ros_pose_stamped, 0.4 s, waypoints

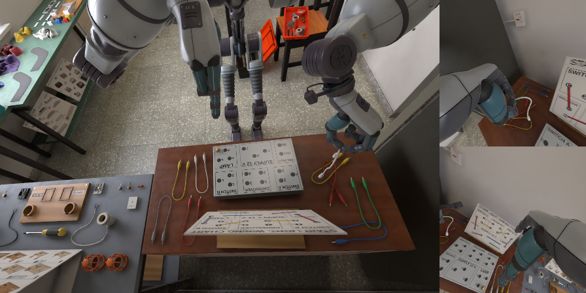R 698 -80 482, 0 0 -100, 100 0 0, 83, tips 21 -14 152, 22 126 154, 8 54 93. L 768 236 263, 18 -10 -98, -52 -86 -1, 0, tips 24 -48 134, 28 -64 136, 9 -56 79. Base. Camera 1030 -27 799, -49 -12 -86, 3 99 -16
right_pose: {position: {x: 0.6976, y: -0.0805, z: 0.4821}, orientation: {x: -0.707, y: -0.707, z: 0.000, w: 0.001}}
right_gripper: {position: 0.0833}
right_thumb: {thumb_x: 0.0214, thumb_y: -0.0138, thumb_z: 0.1518}
right_index: {index_x: 0.0219, index_y: 0.1255, index_z: 0.1541}
right_middle: {middle_x: 0.0083, middle_y: 0.0543, middle_z: 0.0931}
left_pose: {position: {x: 0.7682, y: 0.2362, z: 0.2629}, orientation: {x: 0.958, y: -0.268, z: 0.100, w: 0.022}}
left_gripper: {position: 0.0000}
left_thumb: {thumb_x: 0.0244, thumb_y: -0.0478, thumb_z: 0.1338}
left_index: {index_x: 0.0282, index_y: -0.0641, index_z: 0.1362}
left_middle: {middle_x: 0.0086, middle_y: -0.0558, middle_z: 0.0787}
base: {forward: 0.0000, left: 0.0000, turn_left: 0.000}

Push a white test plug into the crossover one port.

right_pose: {position: {x: 0.6967, y: -0.0790, z: 0.4711}, orientation: {x: -0.690, y: -0.724, z: -0.002, w: -0.019}}
right_gripper: {position: 0.0794}
right_thumb: {thumb_x: 0.0214, thumb_y: -0.0103, thumb_z: 0.1528}
right_index: {index_x: 0.0214, index_y: 0.1215, index_z: 0.1546}
right_middle: {middle_x: 0.0082, middle_y: 0.0542, middle_z: 0.0933}
left_pose: {position: {x: 0.7681, y: 0.2331, z: 0.2644}, orientation: {x: 0.954, y: -0.280, z: 0.100, w: 0.024}}
left_thumb: {thumb_x: 0.0251, thumb_y: -0.0562, thumb_z: 0.1288}
left_index: {index_x: 0.0298, index_y: -0.0552, index_z: 0.1303}
left_middle: {middle_x: 0.0086, middle_y: -0.0556, middle_z: 0.0779}
